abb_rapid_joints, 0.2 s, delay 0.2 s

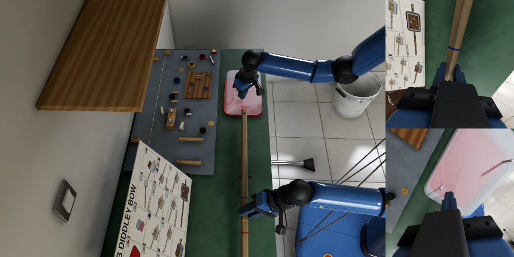R joints -3 24 72 -6 -88 35, 615 -207 86, 15 -9 -99, -53 -85 0, 0. L joints 8 -13 104 -4 -51 -84, 488 285 61, 63 14 -76, -74 -17 -65, 23. Torso joints 801. Base. Camera 448 733 1142, 24 -55 -80, -95 -30 -8
T_ROB_R: MoveAbsJ [-3.3,24.4,71.5,-5.6,-87.8,35.0], vmax, fine, tool0;
T_ROB_R: g_MoveTo 0.0;
T_ROB_L: MoveAbsJ [8.0,-13.5,104.4,-4.0,-50.8,-83.8], vmax, fine, tool0;
T_ROB_L: g_MoveTo 22.8;
Set_torso [800.9];
Set_base [0.0,0.0,0.0];

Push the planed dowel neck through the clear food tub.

T_ROB_R: MoveAbsJ [-3.2,24.4,70.6,-5.6,-86.8,35.1], vmax, fine, tool0;
T_ROB_R: g_MoveTo 0.1;
T_ROB_L: MoveAbsJ [8.0,-13.5,104.1,-3.7,-50.5,-84.0], vmax, fine, tool0;
T_ROB_L: g_MoveTo 12.3;
Set_base [-0.1,0.1,0.0];
